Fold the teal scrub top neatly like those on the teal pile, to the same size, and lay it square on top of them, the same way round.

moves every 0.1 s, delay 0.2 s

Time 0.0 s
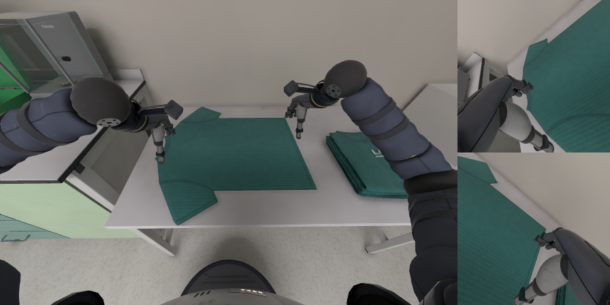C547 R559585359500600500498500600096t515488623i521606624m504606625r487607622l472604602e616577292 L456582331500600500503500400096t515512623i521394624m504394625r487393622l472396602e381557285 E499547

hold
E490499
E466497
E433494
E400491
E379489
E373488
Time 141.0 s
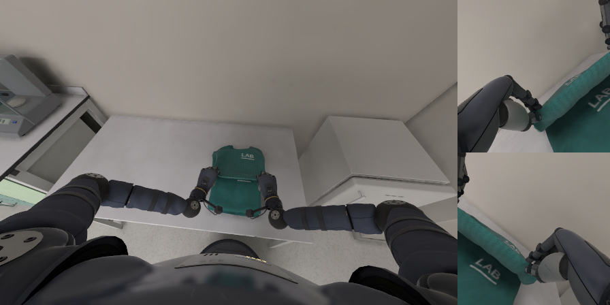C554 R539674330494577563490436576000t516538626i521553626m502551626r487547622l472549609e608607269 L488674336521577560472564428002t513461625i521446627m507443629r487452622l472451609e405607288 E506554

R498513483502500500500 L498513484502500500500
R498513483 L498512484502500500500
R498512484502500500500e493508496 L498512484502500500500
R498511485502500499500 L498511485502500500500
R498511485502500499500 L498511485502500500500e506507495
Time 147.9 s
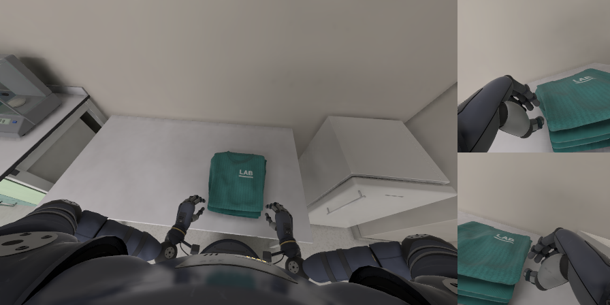C554 R547676296469575558527449582018t515531624i521564625m504564625r488564622l473566609e619606251 L472676303544575550508552415019t515470624i521437625m504437625r488436621l473434609e391606272 E506554

R508497523493504515500 L497497523491496487500
R507497525494503515500 L497497526491495487500e496489509
R507498527494503515500 L498498528490496487500e497489511
R507498528493504515500 L499498529490496487500e497491507
R507498528493504514500e505496494 L500498529490496488500e494499491
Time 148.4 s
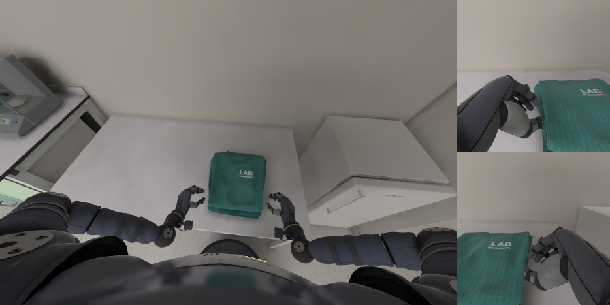C554 R550675308451570551544470584018t515531624i521564625m504564625r488564622l473566609e623600255 L471675315559570540526531408019t515470624i521437625m504437625r488436621l473434609e388600276 E506554

R506498528494504513500e504505476 L500499529491496488500e492508474
R506499528494504514500e501512468 L499499529491496488500e495514468
R508499529494504514500e497514472 L498498530491496488500e500515473
R508499529494504514500e494513481 L499499531491496487500e505514482
R507499530493504515500e492512489 L499500532491495487500e508512491
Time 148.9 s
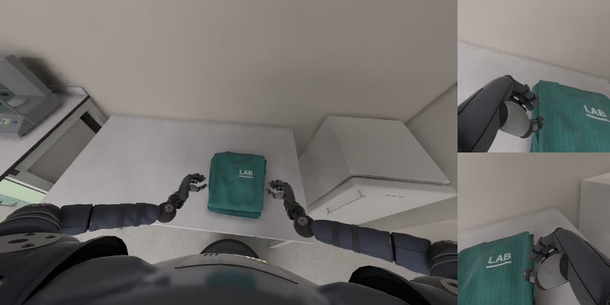C554 R553674325437561547556494583018t515531624i521564625m504564625r488564622l473566609e624603245 L472673332572561533537507407019t515470624i521437625m504437625r488436621l473434609e386604266 E506554

R505500530493504515500e491512496 L500501530490495487500e509511498
R505501527494504515500e491510502 L500501527490496487500e509509502
R504501523494504515500e492508505 L501500524490496487500e509507505
R504500521494504514500e493506507 L501500522491495487500e509506507
R502500519494503512500e493506507 L501500520492496489500e508505508
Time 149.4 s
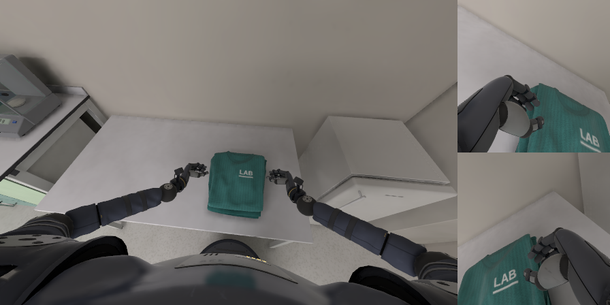C554 R555673339424547545559521578018t515531624i521564625m504564625r488564622l473566609e619609243 L472673347584546529542479412019t515470624i521437625m504437625r488436621l473434609e391609264 E506554

R502500518496503509500 L501500518494497492500e508504508
R501501516497503508500 L502501516495498493500e507503509
R502501515496502508500e494503510 L502502515495498493500e507503509
R501502514496502508500 L502501514495497493500e507501510
R500502514497502508500 L502501513495497494500e506500510
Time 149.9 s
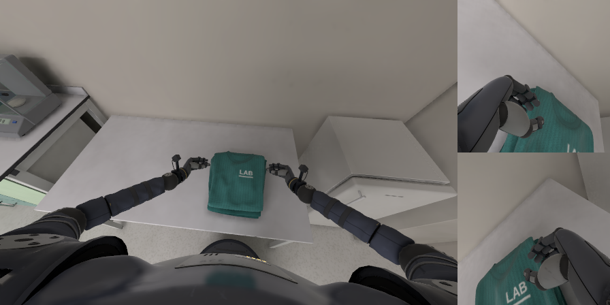C554 R556673349418536546557539572018t515531624i521564625m504564625r488564622l473566609e616611248 L473673357589535529542461418019t515470624i521437625m504437625r488436621l473434609e395611268 E506554

R500501513497502507500 L503502512494498494500e506500511
R499501511496502507500 L503502511494498493500
R500501507497501505500 L501500508
hold
L500500500500500500500
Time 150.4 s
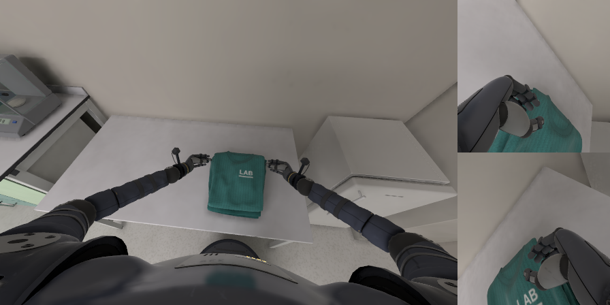C554 R555674355416527547554550568018t515531624i521564625m504564625r488564622l473566609e614611253 L475674363591527530540450424019t515470624i521437625m504437625r488436621l473434609e398611273 E506554

hold
R500500500
Lt509495500i500491501m500497501
Lt534481494i502470500m500483505r499490503l499497500
Lt548463480i504438486m500452503r497467503l495484500
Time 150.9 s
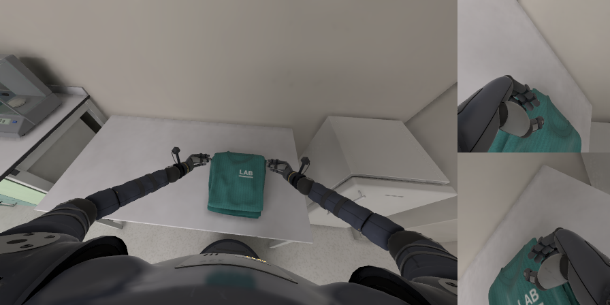C554 R556674355416527546554551568018t515531624i521564625m504564625r488564622l473566609e614611254 L475674363591527530540450424019t517469624i521435626m504436625r488436621l473434609e398611274 E506554

Lt541449465i505436476m500426486r496439491l491466494
Lt513445456i503454476m501432474r496432474l488454483
Lt495460466i501481486l492463481
Lt492479482i501491491l497479485
Lt492491492i501495494m500493493r499494493
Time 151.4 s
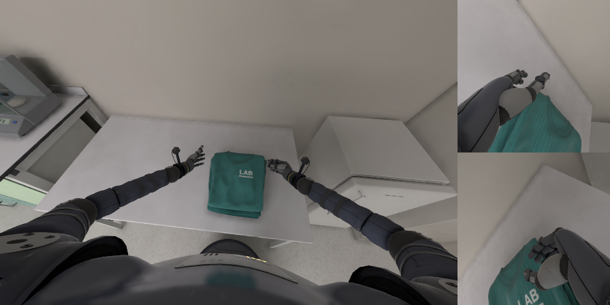C554 R556674355416527546554551568018t515531624i521564625m504564625r488564622l473566609e614611254 L475674363591527530540450424033t565405580i526362603m504353609r483362604l460388596e398611274 E506554

Lt494496498l500495494
Rt509504500i501509501m500503502 Lt496498501
Rt534518494i502533500m500516505r499510502l499503500 Lt496498499
Rt548536481i504562486m500547503r498531503l495515500 Lt501500500
Rt541551465i504562478m500574485r496559492l490534494 Lt498499501l500499499
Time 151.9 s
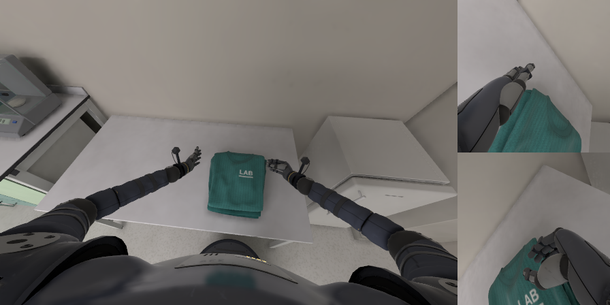C554 R556674355416527546554551568022t527535624i522575627m504568627r487566622l472566609e614611254 L475674363591527530540450424030t557396574i527357597m504346602r482356597l460378586e398611274 E506554

Rt510557456i503543477m501568474r496567476l488546483
Rt493541466i502519486r497546477l491537481
Rt489522482i501506494l497520486
Rt492508494i500503496m500506495r500508492l501507493 Lt501500500
Ri500502497m500503497l501504495 L500500500500500499500
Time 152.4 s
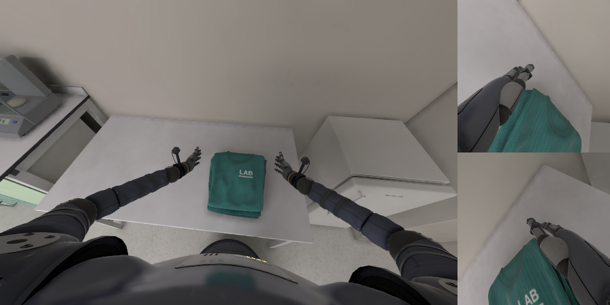C554 R556674355416527546554551568028t559601576i526639602m504649605r482640602l459617592e614611254 L475674363591527530540450424029t555396575i527357597m504346602r482356597l460377585e398611274 E506554

R501501503504501503500i500505495m500503498l500505495 L500502501503499496500
R503504506508501506500 L499505503507499493500
R504507505510501507500t501499500 L497507503508499492500
R505507505510502507500t500499500i501503496m500500499l500501499e470524488 L496507503508498491500e527524481
R504507505510502507500t499500500i501503496m500501498l500501498 L497508503509498491500e529521486
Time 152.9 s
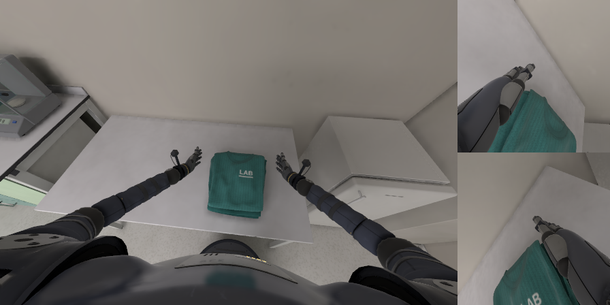C554 R557675358415516549551547572029t556604574i526642600m504654602r483644598l460623585e605619249 L474675364593517532536452420030t556396574i527357597m504346602r482356597l460377585e405619267 E506554

R504506506510502507500 L498508503509498491500
R502507504510502507500m500501498 L499507503509498491500
R501506503510502508500m500502497l500501499 L499507501508498491500
R501506502510502508500 L500507500508498491500
R501505502510502507500m500503497 L500506500509498491500
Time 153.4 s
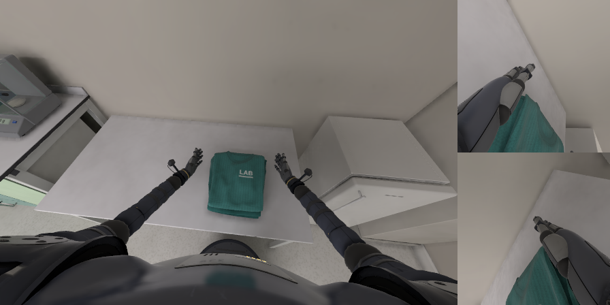C554 R558678360415495553547540579028t555604574i527642599m504651605r483644598l461622586e590627250 L473678366593495536531460414030t556396574i527357597m504346602r482356597l460377585e420628263 E506554

R500505501510502507500l499501498 L501506499509498491500
R499505500510502507500m500503496 L501505499508498491500
R499504499509502507500i500502498m500502497 L501504498507498491500
R499502497507501505500i500502497m500500499l500501499e476485544 L501502498506499494500
R499500497e486488528 L501501498504500496500e522489528
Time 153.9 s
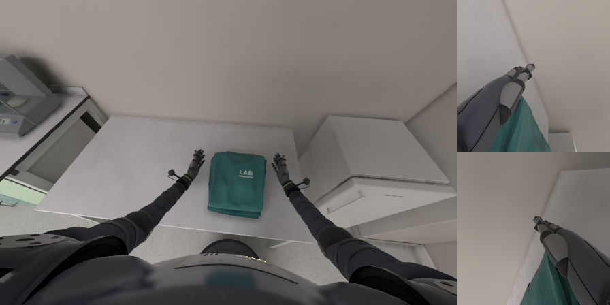C554 R559679360420474553546531584030t555604574i527643599m504654601r483644598l460622587e576627264 L473681365589474537529469409030t556396574i527357597m504346602r482356597l460377585e436629273 E506554

R498499499i500501498m500499501l500502498e496497507 L502500499
R495500499i500499500l500502498e500502495 L507500498
R493500500i500499501e499504494 L510500498500500500500e502503495
R491500501 L511500499
R489500502 L511500499
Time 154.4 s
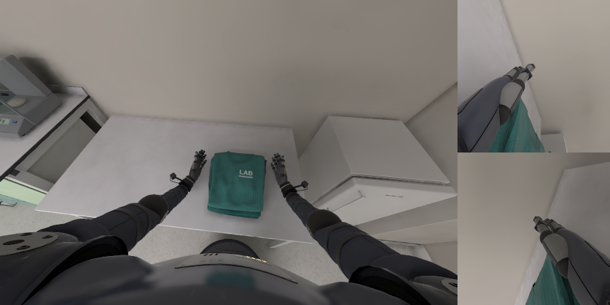C554 R556679360420471553545529584030t555604574i527643597m504653602r483644598l460624584e572625270 L476681364588469536528472408030t556396574i527357597m504346602r482356597l460377585e443626281 E506554

R490501501l500499501 L512500500
R490500502 L512501499
R489500501 L512499500
R490499501 L512499499
R491499501 L510499499
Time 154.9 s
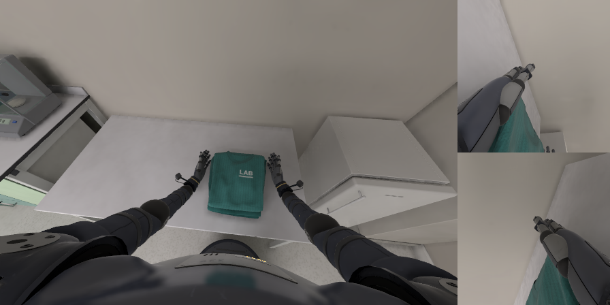C554 R550679361420471553545529584029t555604574i527643597m504653602r483644598l460623585e570626267 L482681364588469536528471408030t556396574i527357597m504346602r482356597l460377585e445627278 E506554

R492500500 L508499499
R494499500 L506499499
R495498500 L506499499
R495498501 L505498499
R495498500 L506496500l500501501
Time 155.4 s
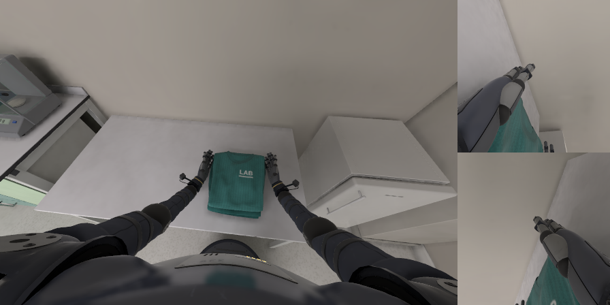C554 R547679361420471553545529584029t555604574i527643597m504653602r483644598l460623585e570628265 L487680363588470537528471408030t556396574i527357597m504346602r482356597l460377584e446628275 E506554

R495497500 L505496500
R496497500 L505496499
R496497501l500499501 L505495499t501500500l500502502
R497497500 L504495499t500500499l499502503
R497496500 L503495500t500500499
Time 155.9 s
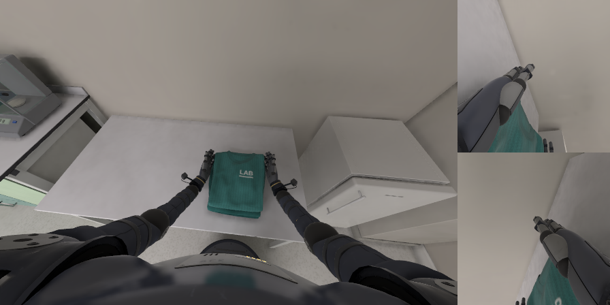C554 R544677361420471553545529584029t555604574i527643597m504653602r483644598l461624584e570629262 L489678363588470537529472408030t556396574i527357597m504346602r482356597l461376583e444630271 E506554

R498497500l499498501 L503496500t499500500l499502503
Rl499499501
Lt498499501l499502502
Rl500501500
Lt501500500
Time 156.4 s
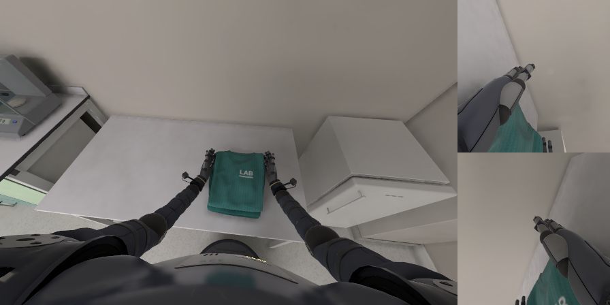C554 R543676361420471553545529584029t555604574i527643597m504653602r483644598l460622585e570630260 L490677363588470537528472408030t556396574i527357597m504346602r482356597l461377585e443631269 E506554

Lt501500500
hold
R499500501 Lt501500500
hold
hold
Rl500500499 Lt497499500
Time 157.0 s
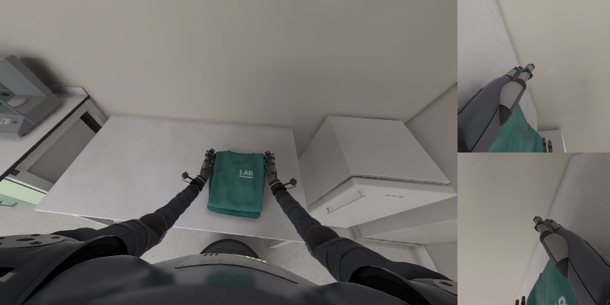C554 R543676362420471553545529584029t555604574i527643597m504653602r483644598l460623585e570629261 L490677363588470537529472408030t557396574i527357597m504346602r482356597l460377586e443631269 E506554

Lt496499500
R499500500 L502499499t497499500l498501501
R496499500 L504498499
R495498500 L505498500t502501500
R495498500l499500501 L506498500l499502501
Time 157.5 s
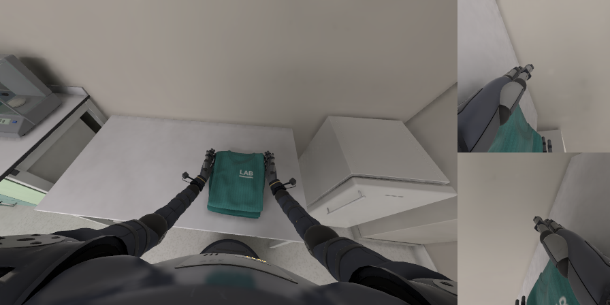C554 R542676362420471553545529584029t555604574i527643597m504653602r483644598l460623584e570630260 L491676363588470537529472408029t554395574i527357597m504346602r482356597l460377585e443631268 E506554

R496499500 L506498499
R496499500l500499501 L505499499
R497499501l500500499 L503500500
R498499501l500500499 L502500500
Rl500500499
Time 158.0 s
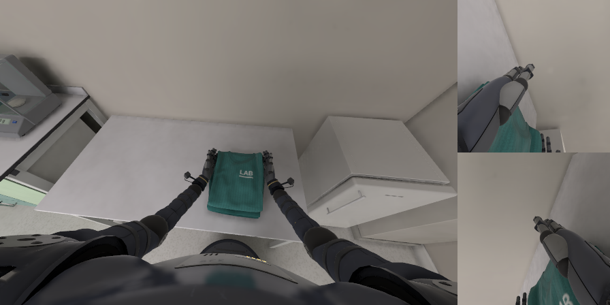C554 R540675362420471553545529584029t555604574i527643597m504653602r483644598l460623585e569630259 L493675363588470537528472408030t556396574i527357597m504346602r482356597l460378586e444631268 E506554

Rl500500501
Ll499500500
hold
R501500499l500499500 L499500500
R503500499 L497500500l499499500
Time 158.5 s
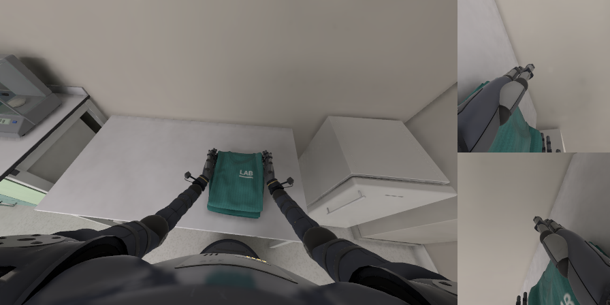C554 R540675362420471553545529584029t555604574i527643597m504653602r483644598l460623585e569630259 L494675363588470537528472408030t556396574i527357597m504346602r482356597l460378585e444631268 E506554

R506500499 L494500500
R509500499l500499501 L491500500
R511500498l500499501 L489500500l500500499
R513500498l500502497 L487500500l500498498
R514500497 L485500500l500499499
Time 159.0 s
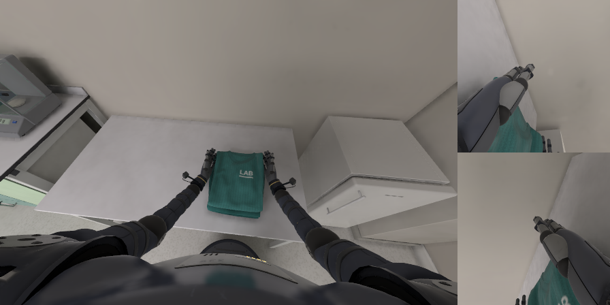C554 R544675361420471553545529584029t555604574i527643597m504653602r483644598l461620589e571630259 L490675363588470537528471408030t556396574i527357597m504346602r482356597l459377586e442631267 E506554

R515500497 L485500500l501500500
R513500497 L487500500
R512499497 L488500499
R509498497 L490499498
R507497496 L491497497
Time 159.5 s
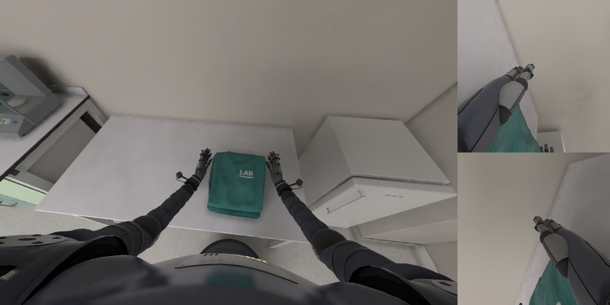C554 R551675360420471553545529584029t555604574i527643597m504653602r483644598l461620588e576630257 L482676363588470537528471408030t556396574i527357597m504346602r482356597l460377585e438631267 E506554

R506495495 L491494497
R506492494 L492491496
R505488493 L492489494
R505487491 L492487492
R504486491 L493486492
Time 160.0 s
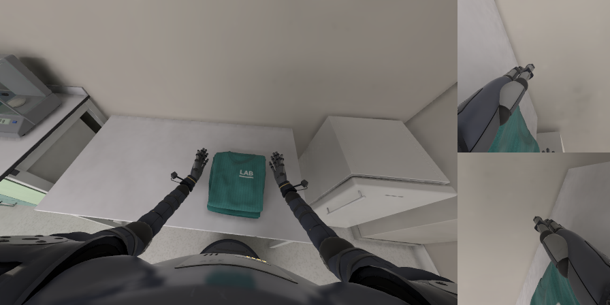C554 R554672357420471553545529584029t555604574i527643597m504653602r483644598l461621588e581630250 L478672361588470537528471408030t556396574i527357597m504346602r482356597l460377585e431632261 E506554

R503485491 L494485492
R502488493 L495488494
hold
hold
R500500501
